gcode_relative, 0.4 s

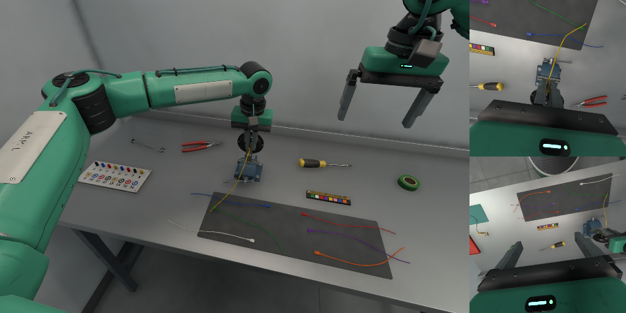R 568 -164 1189, 0 0 -100, 0 100 0, 110. L 670 92 990, 0 -1 -100, 0 100 -1, 8. Camera 138 18 1423, 73 17 -67, 23 -97 0

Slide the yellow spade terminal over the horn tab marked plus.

T2 G91 G1 X5.0 Y0.4 Z0.2 A0.0 B0.0 C0.0 S0.0
